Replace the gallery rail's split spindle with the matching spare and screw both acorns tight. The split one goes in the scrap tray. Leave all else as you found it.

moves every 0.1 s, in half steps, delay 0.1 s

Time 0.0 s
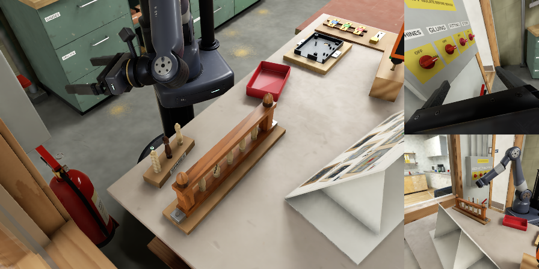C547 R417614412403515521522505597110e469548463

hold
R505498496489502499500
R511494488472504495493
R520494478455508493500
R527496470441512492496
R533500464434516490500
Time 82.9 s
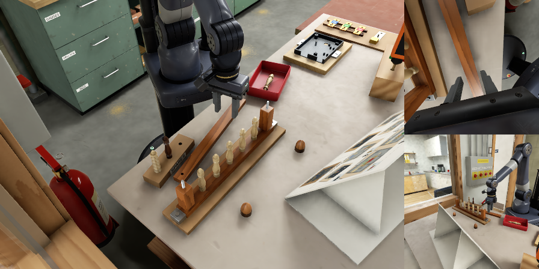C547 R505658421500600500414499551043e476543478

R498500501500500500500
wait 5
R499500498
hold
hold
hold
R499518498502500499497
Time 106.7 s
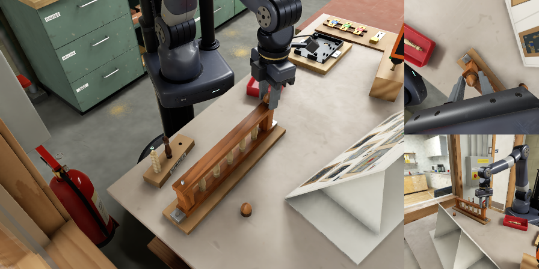C547 R530636405499600501552501415033e485547470

R498498501500388500500
R498500501500386500500
R498500501500386500500
R498498501501388502500
R500498500503388500500
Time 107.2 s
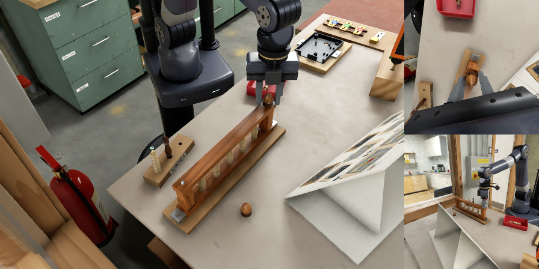C547 R530636405499600501600501505033e485547471

R499500498502388499500
R497500500500388500500
R497498503500388500500
R498498501500386500500
R498498501500388500500
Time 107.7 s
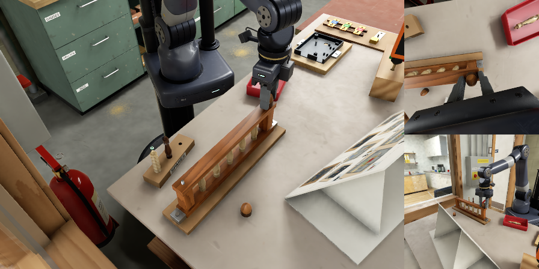C547 R530636405499600501533500594033e485547470

R498500501502388499500
R498500501502388499500
R497498500500388500500
R498498501500390500467
R498498501500426500500
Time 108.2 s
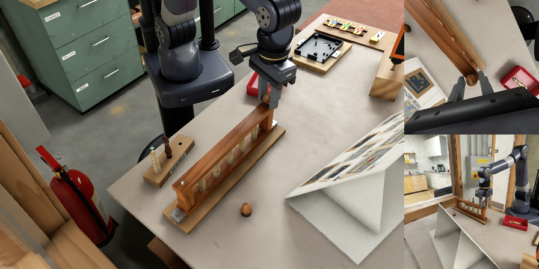C547 R530636405500600501434499575031e485547470

R498500501500470500500
hold
R497500500500504500500
R497500500500540500500
R497500500500584500500
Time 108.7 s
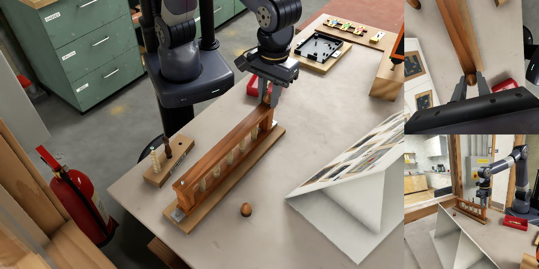C547 R530636405499600501433499575024e485547470

R497500500498606501500
R497500500498610501500
R498500501498612501500
R498500501498612501500
R498500501498614501500
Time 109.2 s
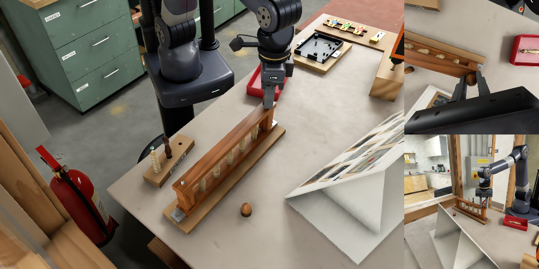C547 R530636405499600501531499595024e486547470

R497500500498614501500
R497500500498612501500
R497500500498612501500
R498500501498614501500
R498500501498612501500
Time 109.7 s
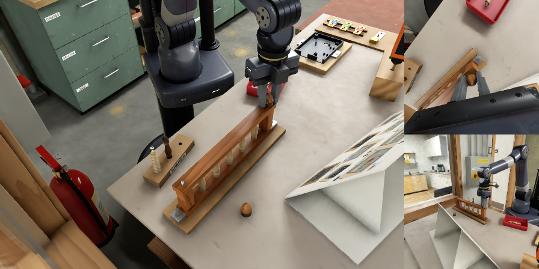C547 R530636405500600502598500518024e485547470

R498500501498612501500
R498500501498612501500
R498500501498614501500
R498500501498614501500
R498500501500612500500
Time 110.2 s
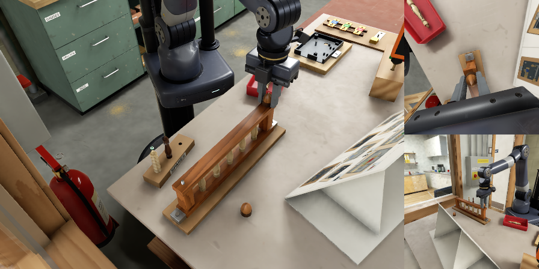C547 R530636405500600501571501430024e485547470

R498500501500614500500
R498500501500614500500
R498500501500612500500
R498500501500614500500
R498500501500608500500
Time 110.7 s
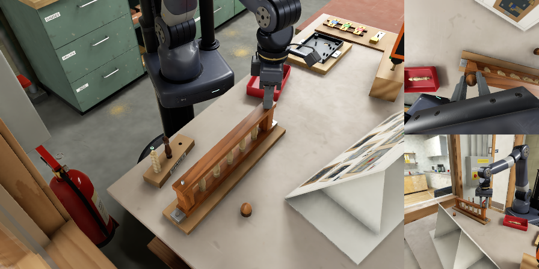C547 R530636405500600501462501408024e485547470

R498500501500572500500
R498500501500530500500
hold
hold
R498500501500498500510
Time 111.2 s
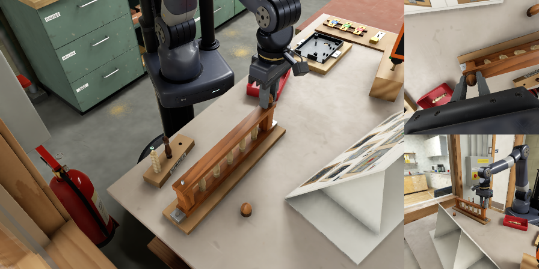C547 R530636405500600501434501425024e485547470

R498500501500498500509
hold
R499498498
R499498498500498500500
R498498501500462500500
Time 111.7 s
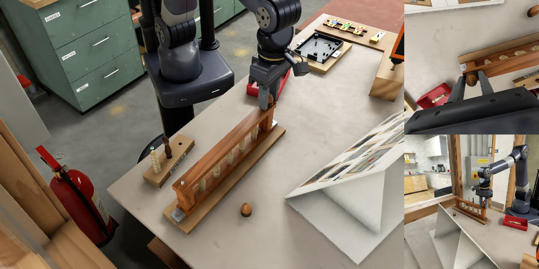C547 R530636405500600501435501424033e485547470

R498498501500416500500
R498498501500394500500
R498500501500388500500
R498500501500388500500
R497498500500386500500
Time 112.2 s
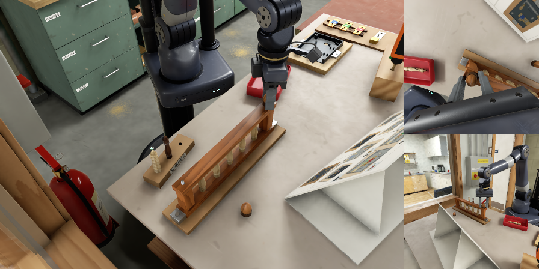C547 R530636405499600501522501403033e485547470

R497498500500386500500
R498498501502388499500
R498500501503388500500
R497500500500388500500
R498500501500386500500
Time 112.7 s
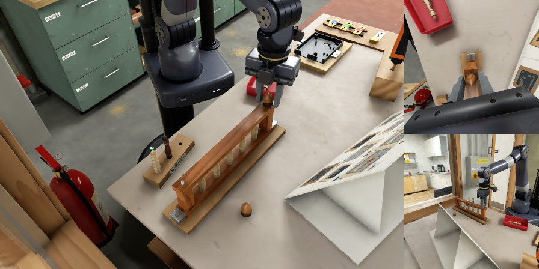C547 R530636405499600501596501473033e485547470

R498498501500386500500
R498498501500386500500
R497498500502386499500
R498500501502388499500
R498500501500388500500
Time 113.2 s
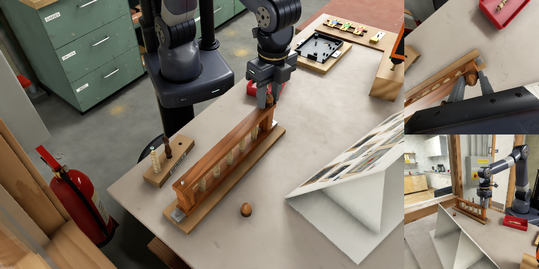C547 R530636405500600501569499572033e485547470

R498498501500388500500
R498498501500386500500
R497500500500388500500
R498500501500388500500
R498498501500388500500
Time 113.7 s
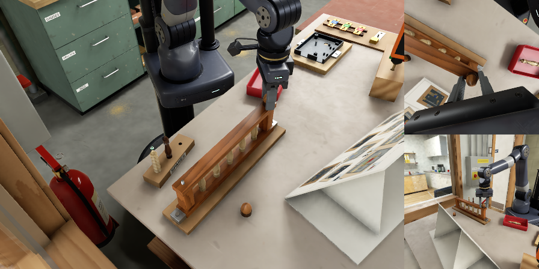C547 R530636405500600501481499598033e485547470

R498498501500390500467
R497498500500424500500
R497500500500472500500
hold
R498500501500504500500
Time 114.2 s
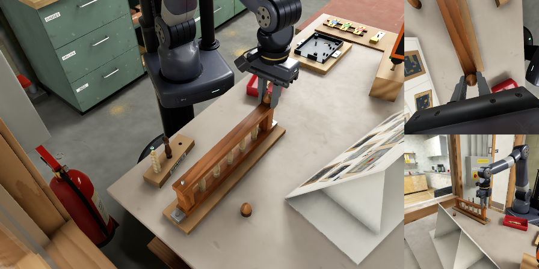C547 R530636405499600501425499566024e485547470

R498500501500536500500
R498500501500578500500
R498500501500602500500
R498500501500606500500
R498500501498606501500
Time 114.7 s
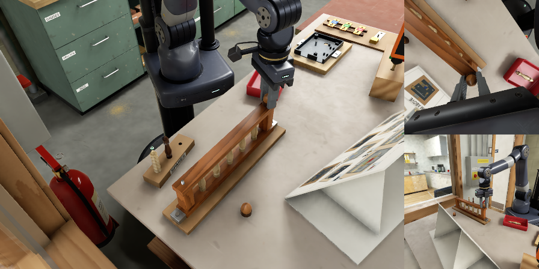C547 R530636405500600501475498597024e485547470

R498500501498606501500
R498500501498606501500
R498500501498606501500
R498500501498606501500
R498500501498606501500
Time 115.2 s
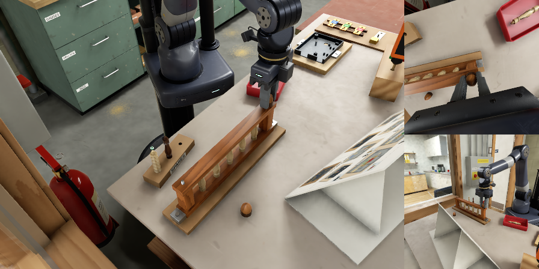C547 R530636405500600502576499565024e485547470

R497500500498606501500
R497500500498606501500
R498500501498606501500
R498500501498606501500
R498500501498606501500
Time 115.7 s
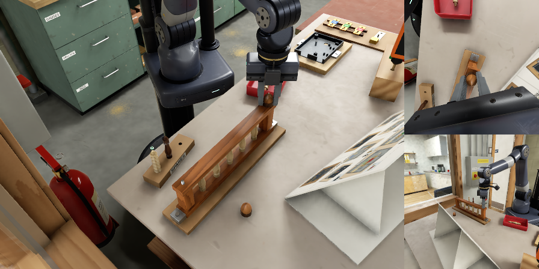C547 R530636405500600501598500480024e485547470

R498500501498606501500
R498500501498608501500
R498500501500606500500
R498500501500606500500
R498500501500604500500
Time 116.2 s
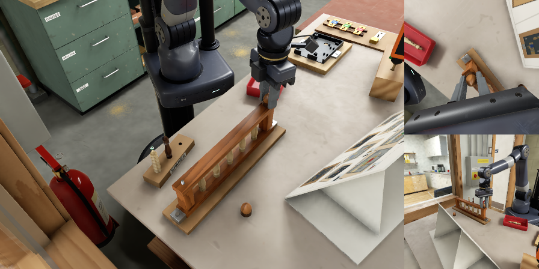C547 R530636405500600501536501407024e485547470

R498500501500572500500
R497500500500532500500
hold
hold
R498500501500502500519
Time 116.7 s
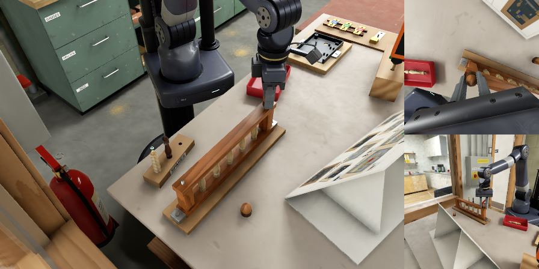C547 R530636405499600501496501400025e485547470

hold
hold
R497498500
hold
hold
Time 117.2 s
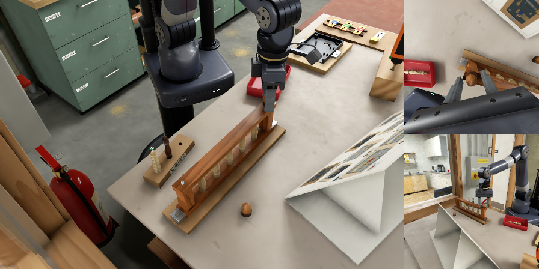C547 R530636405499600501495501400044e485547470

hold
R498476501
R498452501500496500500
R498440494500472500500
R494442484500446500500
R486454462500432500500
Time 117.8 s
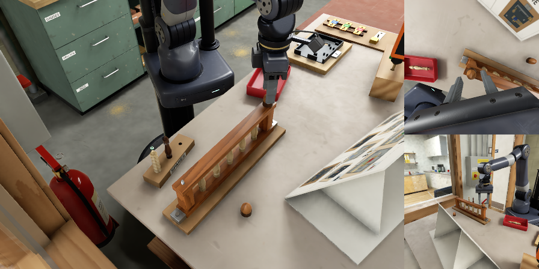C547 R530628404499600501504501400044e484546472

R481474443500426500500
R476496428500420500500
R475514424500414500500
R475526424500414500500
R475532424500412500500
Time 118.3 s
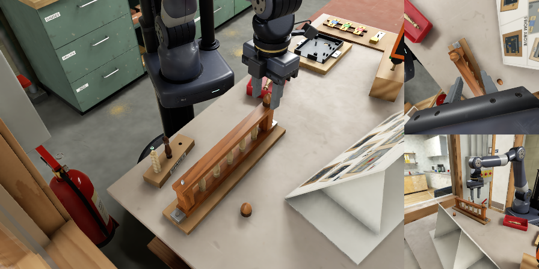C547 R525623388500600501569501428044e486551462

R477536426500412500500
R476540428500412500500
R477544433500412500500
R479546434500412500500
R480548436500412500500
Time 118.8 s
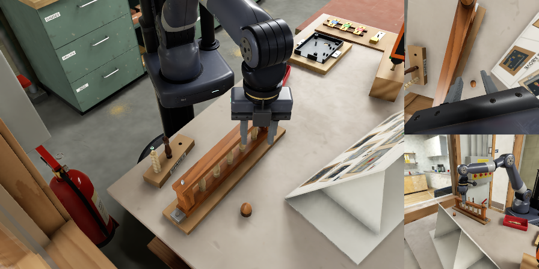C547 R518635366500600502599500511044e488564442

R480550436499412498500
R480552439499414498500
R481552443500416500500
R486542459500434500500
R489530475497456500500
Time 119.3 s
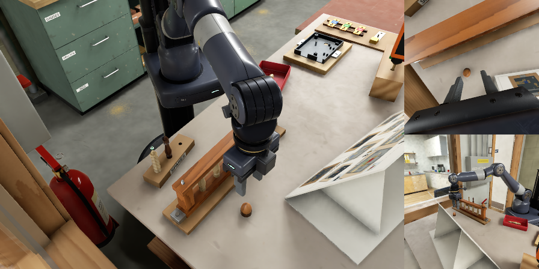C547 R514648350500600502566499575044e488577429

R494514487497476500500
R497504497500490500500
R498500501500496500500
hold
hold
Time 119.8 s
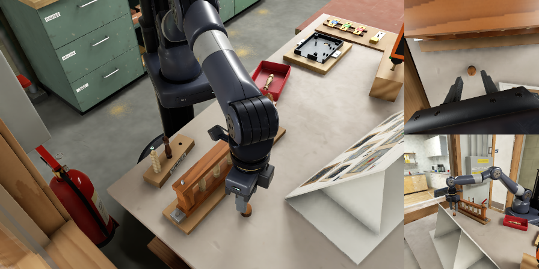C547 R512653346500600501547499588044e488582426

R500520500500502500496
R500540500500502500491
R500548503
R500542503
R498528501
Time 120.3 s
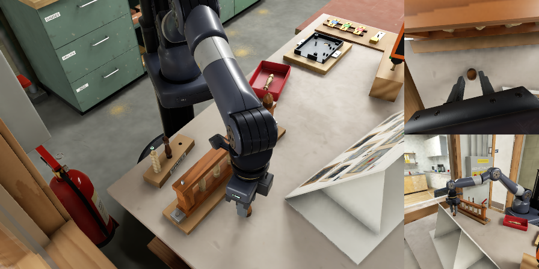C547 R513661346500600501548499588035e488584425

R498514501
hold
hold
hold
R498498501500500500465
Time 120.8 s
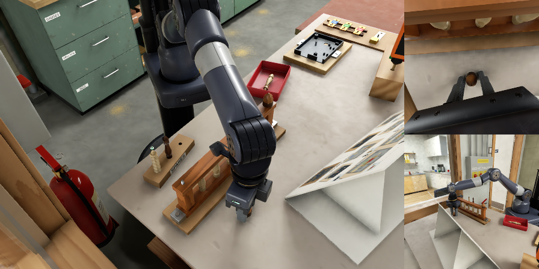C547 R513664346500600501548499588035e489584425

hold
hold
hold
hold
hold
R497482503500490500500
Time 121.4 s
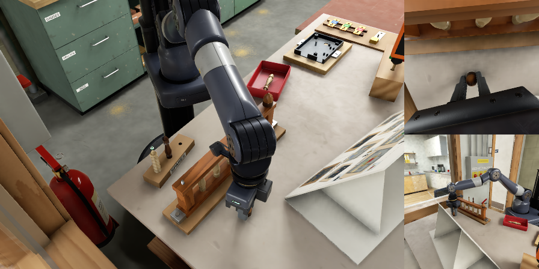C547 R513664346500600501548499588024e489584425

R493464501500476500500
R481442503500450500500
R470428502500426500500
R463422503500414500500
R459420504500408500500
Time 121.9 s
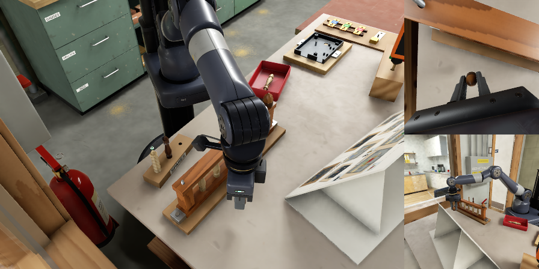C547 R508651346499600501505499600024e486580427

R457422505502408499500
R453424503502408499500
R443432504500406500500
R434446506500408500500
R429472505500412500500
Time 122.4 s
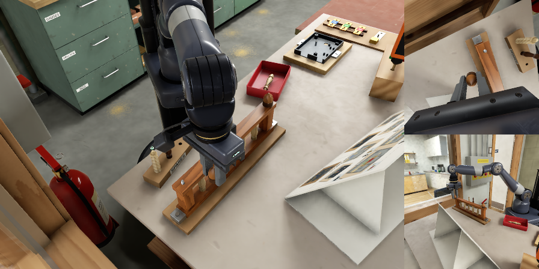C547 R493630347500600501420500560024e478573430

R427498504500418500500
R444512502500438500500
R469516503500462500500
R487512503498480501500
R494506502498490501500
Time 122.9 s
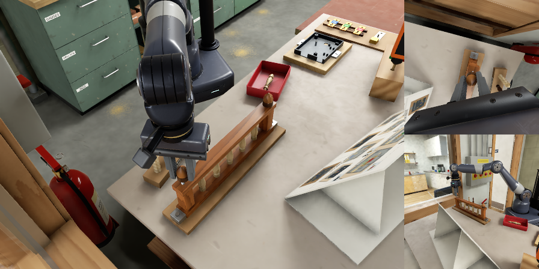C547 R480632347500600501401500515024e472571431

hold
hold
hold
R500506503502500499500
R500514503
R498516501
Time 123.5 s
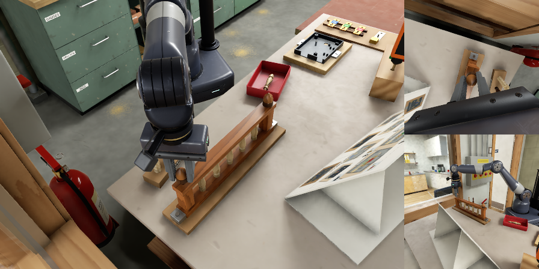C547 R480633347500600501401500513024e472571431

R498514501500508500500
R500510503500550500500
R500504503500594500500
R500504503501614502500
R500504503501618502500
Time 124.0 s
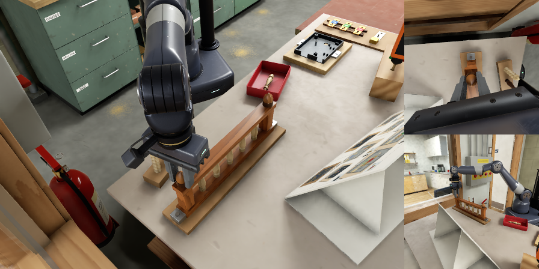C547 R480635347500600501424499566024e472571431

R500504503500620500500
R500504503501620502500
R501504502501620502500
R501504502500618500500
R501504502500620500500
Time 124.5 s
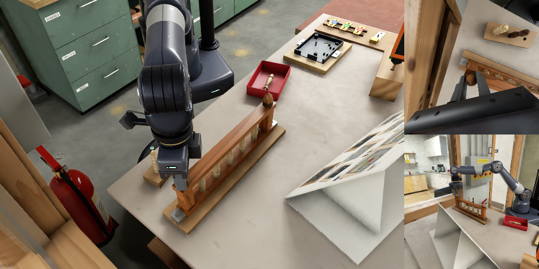C547 R480635347500600501526499597024e472571431

R500504500501618502500
R500504500501618502500
R500504500498618501500
R500504500498620501500
R500504500500618500500
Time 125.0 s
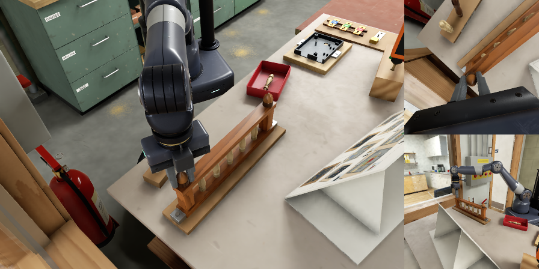C547 R480635347500600501595500530024e472572431

R500504500498618501500
R498504501498618501500
R498504501498618501500
R498504501498618501500
R498504501500620500500
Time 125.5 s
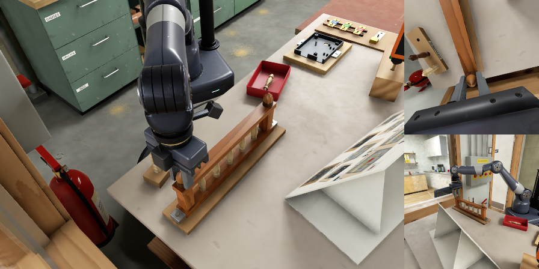C547 R480635347500600501561501420024e472571431

R498504501501618502500
R498504501501620502500
R498502501500620503500
R498502501500618503500
R498502501500618500500
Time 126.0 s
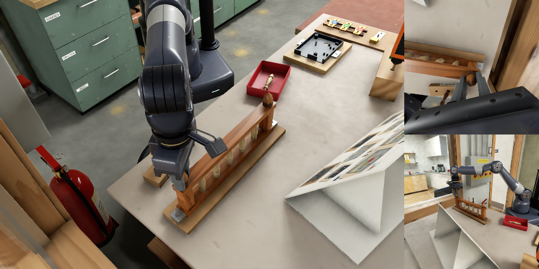C547 R480635347500600501466501406024e472572431

R500502503500618500500
R500502503498610501500
R500502503500568500500
R500502503500526500500
hold
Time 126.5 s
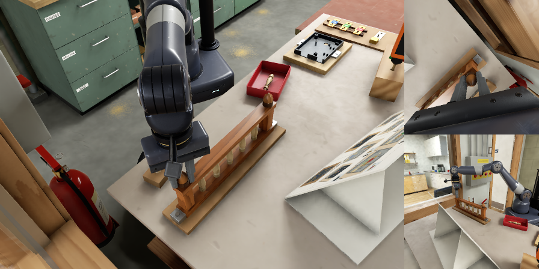C547 R480636347500600501406501465024e472571431

hold
R500498503
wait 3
R500498503500500500510
R500498503500500500509
hold
hold
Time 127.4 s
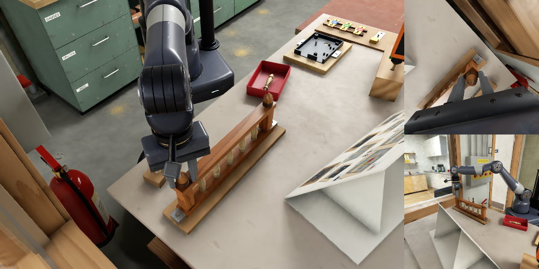C547 R480635347500600501406501466033e472571431

R498498501500496500500
R498500501500462500500
R498500501500416500500
R500498503500392500500
R500498503500388500500
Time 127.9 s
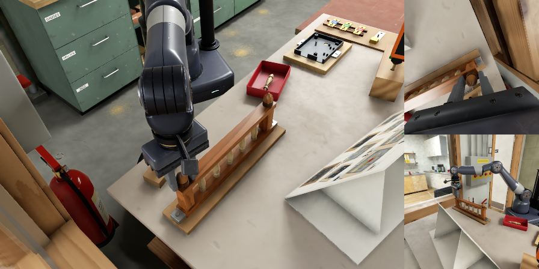C547 R480636347500600502437501423033e472572431

R500498503500388500500
R500498503502388499500
R498498501502388499500
R497500503500388497500
R498498504499390498500
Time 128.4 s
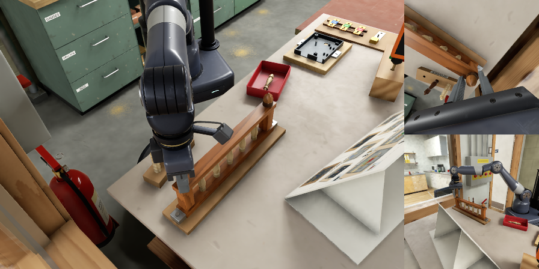C547 R480636347500600502536502407033e472572431

R500498503500386500500
R500498500500386500500
R498500501502388499500
R498498504502388499500
R500498503500388500500
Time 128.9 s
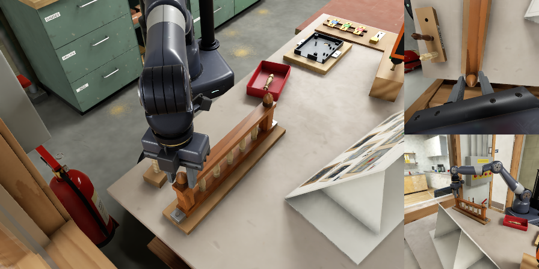C547 R480636347500600502597500477033e472572431

R498498501500388500500
R498498501500388500500
R498498501502386499500
R500498503502386499500
R500500503499388498500
